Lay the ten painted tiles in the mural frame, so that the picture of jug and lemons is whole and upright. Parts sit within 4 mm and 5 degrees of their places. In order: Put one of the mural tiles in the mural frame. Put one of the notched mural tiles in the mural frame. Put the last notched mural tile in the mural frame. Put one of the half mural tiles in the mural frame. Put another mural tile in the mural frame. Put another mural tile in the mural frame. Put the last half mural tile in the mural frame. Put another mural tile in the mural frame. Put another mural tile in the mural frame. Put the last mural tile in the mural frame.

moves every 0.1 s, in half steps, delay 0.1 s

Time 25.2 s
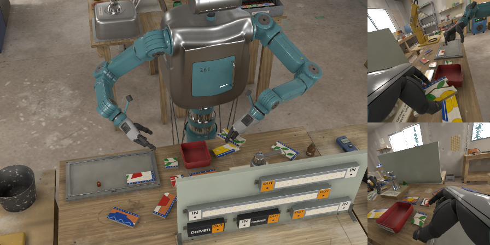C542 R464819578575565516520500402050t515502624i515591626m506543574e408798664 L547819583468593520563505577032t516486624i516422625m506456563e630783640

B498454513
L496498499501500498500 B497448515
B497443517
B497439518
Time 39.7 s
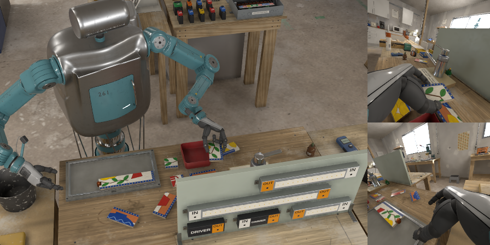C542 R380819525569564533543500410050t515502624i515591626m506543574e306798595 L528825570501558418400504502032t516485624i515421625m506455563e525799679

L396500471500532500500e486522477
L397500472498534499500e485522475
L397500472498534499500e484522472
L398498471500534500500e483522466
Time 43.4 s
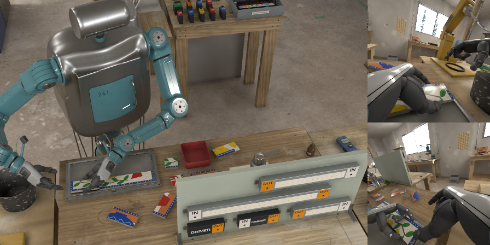C542 R380819525569564533543500410050t515502624i515591626m506543574e306798595 L402840538419555479482510598032t515485624i515421625m506455563e489811621

L500504500
hold
hold
Lt500489499i502511499
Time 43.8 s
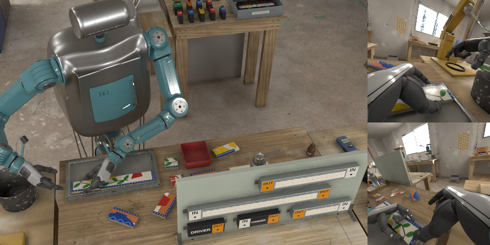C542 R380819525569564533543500410050t515502624i515591626m506543574e306798595 L402840538419555479482510598032t516485624i515421625m506455563e489811620

Lt499500500i500501500
Lt500501500i500499500
L500502500t499502500i499499500
Lt499503500i500499500
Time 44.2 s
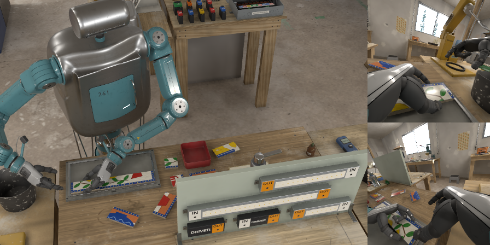C542 R380819525569564533543500410050t515502624i515591626m506543574e306798595 L402841537419555480482509598034t517486624i515419625m506455563e490811620

Lt499504500i500498500
Lt498510500i501492500m500501504
Lt497515500i501490500m500502507
Lt496515499i500493500m500502507
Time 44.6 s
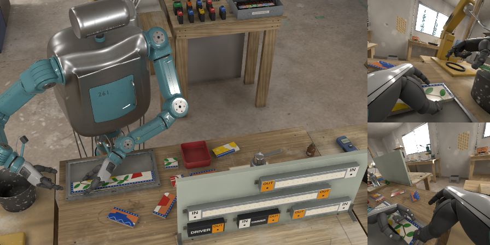C542 R380819525569564533543500410050t515502624i515591626m506543574e306798595 L402841537419555480482509598039t518489625i514415625m506456564e489811620

Lt495512499i500498500m500500506
Lm500499504
Lt494505499m500499503
Lt494503499
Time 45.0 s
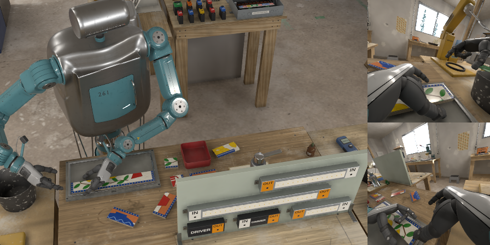C542 R380819525569564533543500410050t515502624i515591626m506543574e306798595 L402841537419555480482509598054t518501624i515409625m506457572e489811620

Lt493502499
R504490498 L500502500t493501499
R509474496 L502498501t493500499
R522478487501500498500 L502488501t493499499
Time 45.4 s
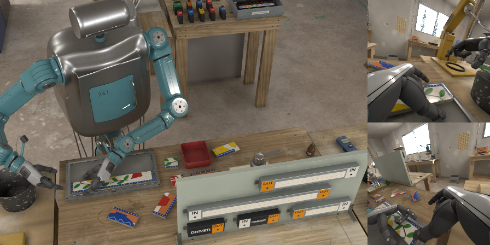C542 R381817525569564533543500410050t515502624i515591626m506543574e305798595 L402840537419555480482509598054t516502624i515409625m506456574e489811620

R541508478503498495500 L502472501
R552538473502498492500 L502458501t498498500
R553552471502498492500 L502450504501500498500t503497501
R549552474502498492500 L510446518505500496500t504497501
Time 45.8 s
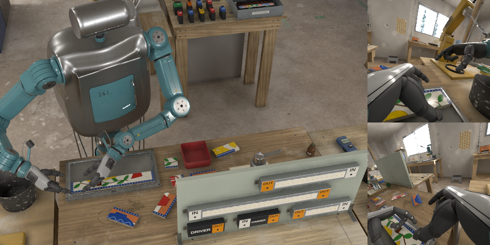C542 R389820521571561535545500411050t515502624i515591626m506543574e308800588 L403834538419556479481509598053t510500624i515409625m506456574e491809619

R545542476504498493500 L522446537507500493500t504498501e548470494
R534526483 L533466553510500492500
R517510492 L539494563511500493500
L537506562510502495500
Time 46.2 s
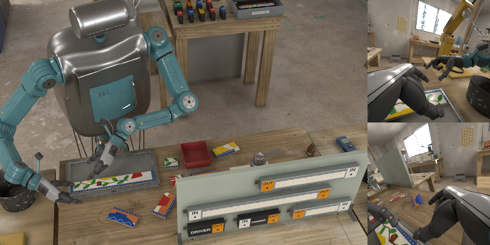C542 R398828516572557538546501411050t515502624i515591626m506543574e314805581 L408825546422561482481505598050t515498625i515409625m506456574e500804619

R500500500 L533496553508502495500
L522490537505500496500
L510494518
Le506492494
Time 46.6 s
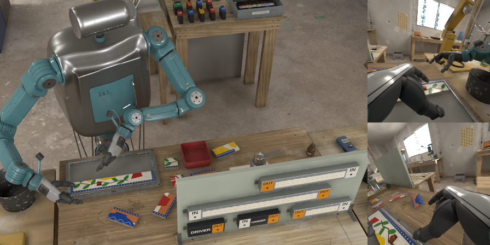C542 R398828516573558538546501411050t515502624i515591626m506543574e315805581 L414825556425564485481501598050t515498625i515409625m506456574e508804625

hold
hold
B500501500
B500504499
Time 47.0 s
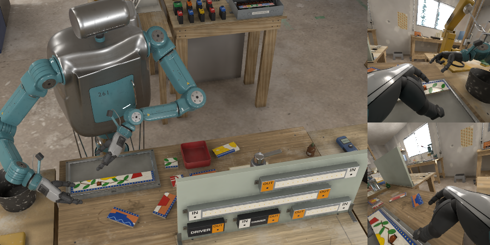C542 R398828516573558538546501411050t515502624i515591626m506543574e315805581 L414825557425564485481501598050t515498625i515409625m506456574e509803625

B501511496
B501519493
B501527491
B502534488
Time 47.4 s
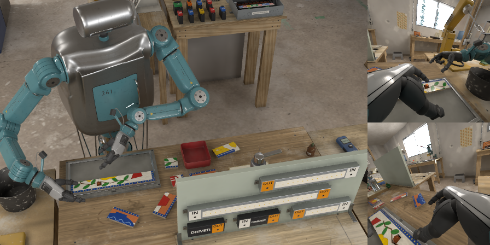C542 R401828519573558537544501410050t515502624i515591626m506543574e318805584 L418825559424564487483500599050t515498625i515409625m506456574e512803626

B503541486
L503500499 B503547484
B503552482
B504557480
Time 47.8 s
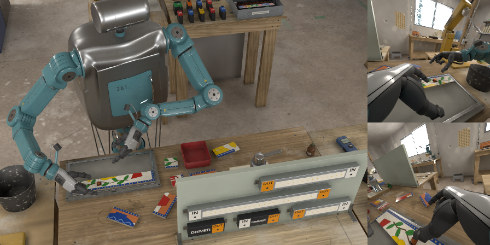C542 R412828528575558533540501408050t515502624i515591626m506543574e331805596 L431825568424564490488500599050t515498625i515409625m506456574e527803629

B505561478
B505565477
B505567476
B505568476
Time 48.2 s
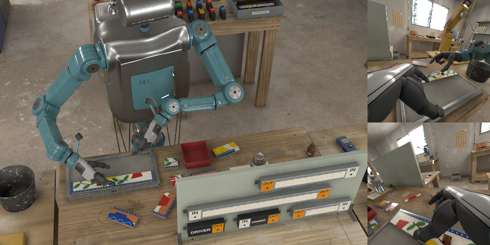C542 R429828541577558528534501406050t515502624i515591626m506543574e352805614 L450825579423564495494501600050t515498625i515409625m506456574e550803633

B505569476
B505569476
B505568476
B504566477
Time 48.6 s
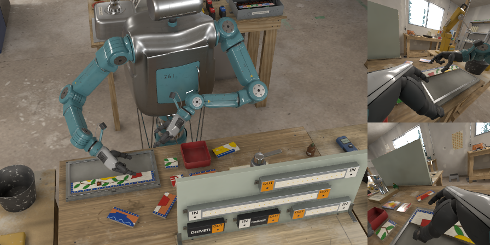C542 R446828552579558523528501404050t515502624i515591626m506543574e377805631 L470825588423564500501501600050t515498625i515409625m506456574e576803636

B504563478
B504560479
B504556480
B504550482
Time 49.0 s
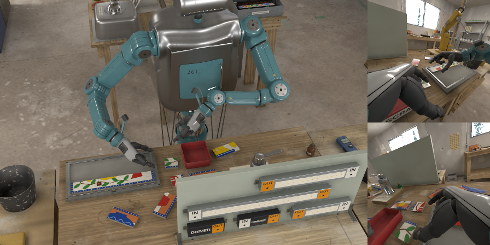C542 R467828563580558517520501402050t515502624i515591626m506543574e402805646 L494825597423564506509501600050t515498625i515409625m506456574e600803638

B503544485
B502538487
B502531489
B501523492
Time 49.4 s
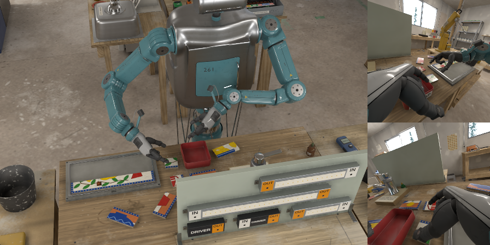C542 R480828569581558513515501401050t515502624i515591626m506543574e420805656 L508825602424564510513501599050t515498625i515409625m506456574e618803637

B501516494
L498500500500500498500 B500508497
hold
hold
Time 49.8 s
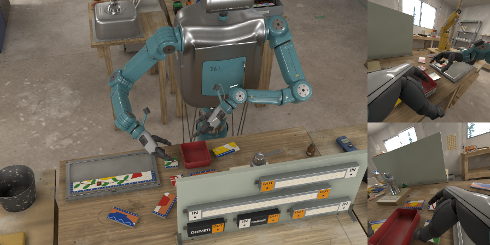C542 R485828571581558512514501401050t515502624i515591626m506543574e427805659 L513825603424564511515500599050t515498625i515409625m506456574e624803637

hold
L500500500
hold
hold
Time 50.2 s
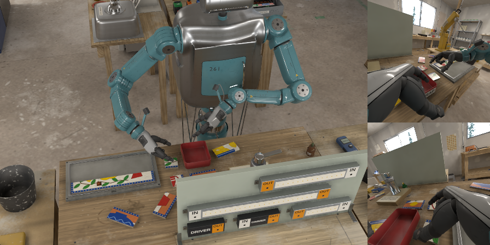C542 R484828571581558512514501401050t515502624i515591626m506543574e427805659 L512825603424564511515500599050t515498625i515409625m506456574e624803637

R502502498
R502506498
R502530498500502500500
R502552500
R502556500498502500500
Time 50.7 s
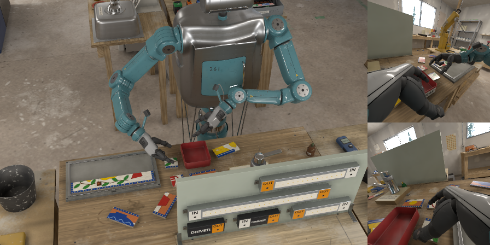C542 R485832570581558511513501401050t515502624i515591626m506543574e428806659 L512825604424564511515500599050t515498625i515409625m506456574e624803637

R500546500
R500526500
R500510500
hold
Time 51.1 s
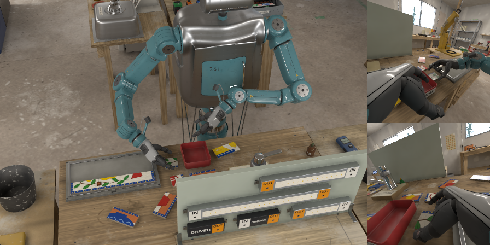C542 R485840570581557510513500401050t515502624i515591626m506543574e432810660 L512825604424564511515500599050t515498625i515409625m506456574e624803637

hold
hold
R500516500502500500500t500505500i500495500
R498530500t500511500i500490500
R498526500t500511500i500489500
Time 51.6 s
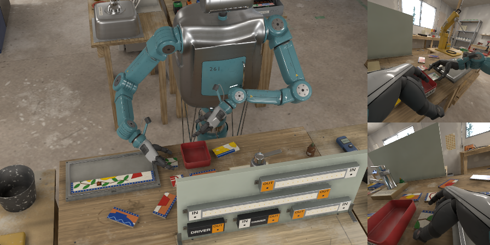C542 R485841570581558511513500401049t515503624i515590626m506543574e432810660 L512825604424564511515500599050t515498625i515409625m506456574e624803637

R500514500t500511500i500489500
Rt500501500i500498500
R500506502t500509499i501491499m500500498
Rt500516497i501483497m500500497
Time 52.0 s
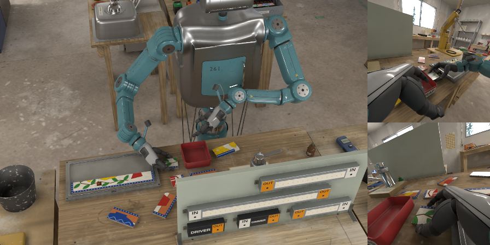C542 R484844570581557510513500401034t516513625i516580626m506543574e433811660 L512825604424564511515500599050t515498625i515409625m506456574e624803637

Rt500520497i501480497m500500497
Rt500521497i501478496m500500497
Rt500521496m500500497
Rm500500497
Rm500500497
R500498502
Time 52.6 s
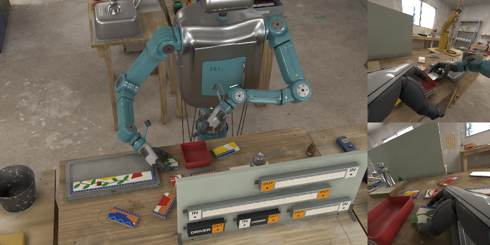C542 R485844570581557510513500401031t516515624i516579625m506544568e433811660 L513825604424564511515500599050t515498625i515409625m506456574e624803637

R498488502502502500500m500500497
R484474499500506500500
R466460495498514500500i502477496m500500497
R446460492498524500500
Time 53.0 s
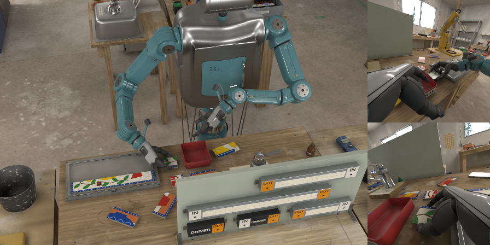C542 R483842570581557509511500401031t516515624i515579625m506544565e432810661 L513825603424564511515500599050t515498625i515409625m506456574e624803637

R431466489498532500500m500501499
R423476487498536500500
R421482487498538500500
R421486487498538500500
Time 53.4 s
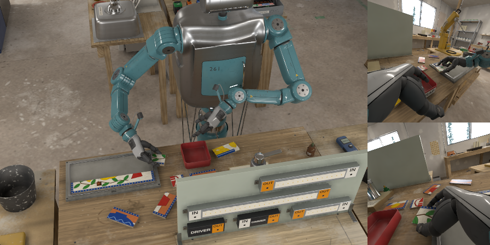C542 R470834567581557491490499401032t515515624i515578625m506544563e429807668 L512825604424564511515500599050t515498625i515409625m506456574e624803637

R421490487498538500500
R421496487498538502500
R421498487498538502500
R421500487498538502500
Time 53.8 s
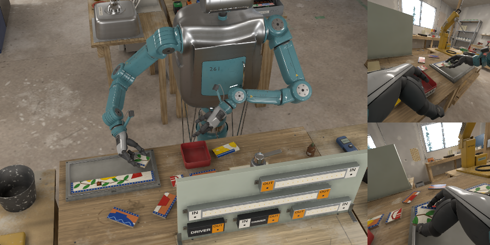C542 R453832564576557468463497407032t515515624i515578625m506545563e429806674 L513825604424564511515500599050t515498625i515409625m506456574e624803637

R421500487498538502500
R421500487500538502500
R421500485500538502500
R421500485498540502500
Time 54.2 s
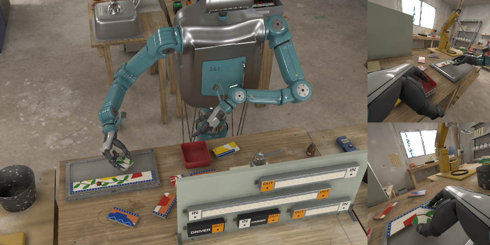C542 R435832560563557448439496421032t515515624i515578625m506545563e432808676 L513825604424564511515500599050t515498625i515409625m506456574e624803637

R421500485498540502500
R423502485500538502500
R423502485500538502500
R423502485500538502500
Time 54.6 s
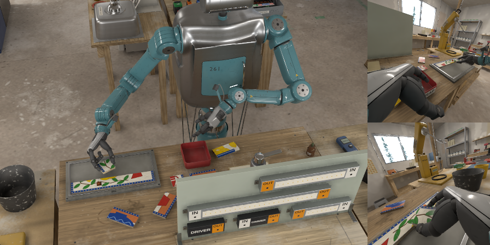C542 R418832556546557432419495441032t515515624i515578625m506545563e438814672 L513825604424564511515500599050t515498625i515409625m506456574e624803637

R424502483500538502500
R426504484499536504500
R432508485499534504500
R445514488500528502500
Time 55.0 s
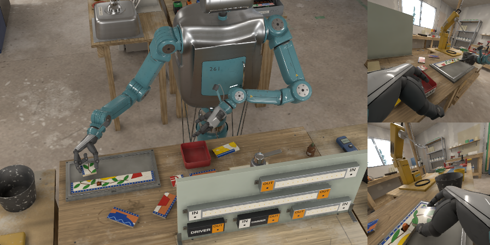C542 R401833553525557422407493465032t515515624i515578625m506545563e446819662 L512825603424565511515500599050t515498625i515409625m506456574e624803637

R463518490500520502500
R481512494502512502500
hold
R500500500
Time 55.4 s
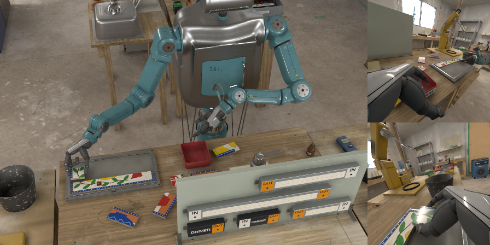C542 R392836551513557419402492479032t515515624i515578625m506545563e451821654 L512825603424564511515500599050t515498625i515409625m506456574e624803637

hold
hold
R500504500498498500500
R498510500496498501500
R498520500
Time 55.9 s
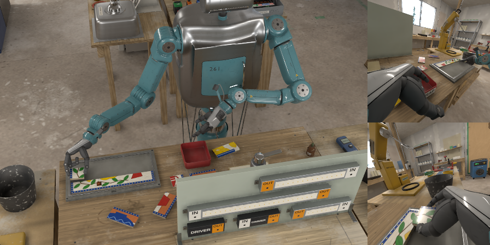C542 R391836550512557419402492480032t515515624i515578625m506545563e451821654 L513825603424564511515500599050t515498625i515409625m506456574e624803637

R500524500t500522496m500501499
R500518498
R501508494
hold
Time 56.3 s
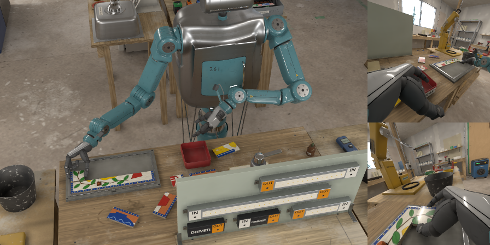C542 R391840550512556418403491480032t515515624i515578625m506545563e451821654 L513825603424564511515500599050t515498625i515409625m506456574e624803637

R500504498
hold
hold
hold
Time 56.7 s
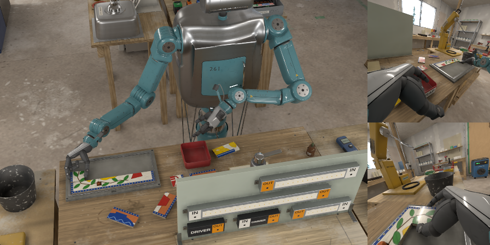C542 R391840550512556418403491480032t515515624i515578625m506545562e451821654 L513825604424564511515500599050t515498625i515409625m506456574e624803637

Rt500511499i502489499 L524502493500492498500
Rt499500500i500499500 L552506487500484498500
Rt500499500i500501500 L579512493499478496500
Rt499498500i499501500 L594512502499474494500e562504552
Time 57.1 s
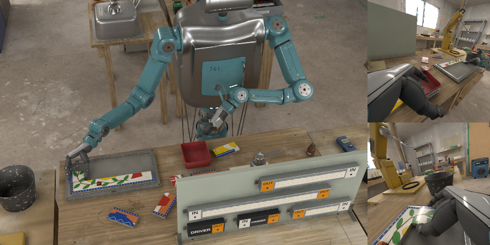C542 R391840550512556418403491480033t516514624i515580626m506545562e451821654 L518826602424565507509500600050t515498625i515409625m506456574e627803639

R500498498t499498500i500501500 L602508504501472494500e566498555
R500492498t499496500i500502500 L605504496501470494500e564492555
R500476500t499490500i501508500m500499504 L605500486501470494500e561484550
R500462500t500489500i501510500m500499506 L605496480501470494500e556476543
